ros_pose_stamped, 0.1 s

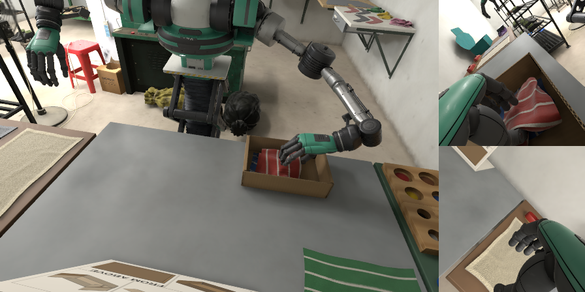R 445 -324 1012, 10 2 -99, 97 24 10, 60, tips 15 9 125, 21 85 125, 4 84 126, -13 85 122, -28 87 109. L 475 417 851, 1 -37 -93, -1 93 -37, 38, tips 15 -21 125, 22 -74 128, 4 -74 127, -15 -75 124, -30 -76 111. Base. Camera 1057 269 1357, -76 -10 -65, -18 98 5
right_pose: {position: {x: 0.4445, y: -0.3237, z: 1.0124}, orientation: {x: 0.616, y: 0.786, z: 0.039, w: 0.033}}
right_gripper: {position: 0.0603}
right_thumb: {thumb_x: 0.0150, thumb_y: 0.0089, thumb_z: 0.1245}
right_index: {index_x: 0.0208, index_y: 0.0846, index_z: 0.1249}
right_middle: {middle_x: 0.0036, middle_y: 0.0839, middle_z: 0.1258}
right_ring: {ring_x: -0.0125, ring_y: 0.0847, ring_z: 0.1217}
right_little: {little_x: -0.0277, little_y: 0.0872, little_z: 0.1091}
left_pose: {position: {x: 0.4754, y: 0.4173, z: 0.8511}, orientation: {x: -0.005, y: 0.982, z: -0.188, w: 0.005}}
left_gripper: {position: 0.0381}
left_thumb: {thumb_x: 0.0152, thumb_y: -0.0209, thumb_z: 0.1254}
left_index: {index_x: 0.0216, index_y: -0.0744, index_z: 0.1279}
left_middle: {middle_x: 0.0039, middle_y: -0.0736, middle_z: 0.1267}
left_ring: {ring_x: -0.0145, ring_y: -0.0754, ring_z: 0.1238}
left_little: {little_x: -0.0303, little_y: -0.0762, little_z: 0.1114}
base: {forward: 0.0000, left: 0.0000, turn_left: 0.000}

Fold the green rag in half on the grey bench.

right_pose: {position: {x: 0.4448, y: -0.3239, z: 1.0124}, orientation: {x: 0.616, y: 0.786, z: 0.039, w: 0.033}}
right_little: {little_x: -0.0280, little_y: 0.0879, little_z: 0.1090}
left_pose: {position: {x: 0.4757, y: 0.4206, z: 0.8517}, orientation: {x: -0.005, y: 0.983, z: -0.184, w: 0.004}}
left_gripper: {position: 0.0597}
left_thumb: {thumb_x: 0.0152, thumb_y: -0.0088, thumb_z: 0.1241}
left_index: {index_x: 0.0215, index_y: -0.0839, index_z: 0.1263}
left_middle: {middle_x: 0.0039, middle_y: -0.0840, middle_z: 0.1252}
left_ring: {ring_x: -0.0124, ring_y: -0.0822, ring_z: 0.1216}
left_little: {little_x: -0.0282, little_y: -0.0860, little_z: 0.1093}
base: {forward: 0.0000, left: -0.0001, turn_left: 0.000}
